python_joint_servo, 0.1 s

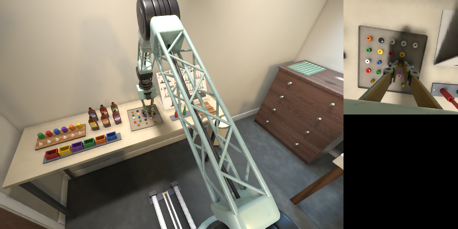R joints 0 58 83 0 39 3, 934 2 29, 0 0 -100, -4 -100 0, 19. Torso joints 146. Camera 57 178 803, 69 -28 -67, -38 -92 0
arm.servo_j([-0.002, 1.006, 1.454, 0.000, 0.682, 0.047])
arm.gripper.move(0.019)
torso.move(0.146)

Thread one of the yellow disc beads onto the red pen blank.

arm.servo_j([-0.002, 0.998, 1.456, 0.000, 0.688, 0.047])
arm.gripper.move(0.015)
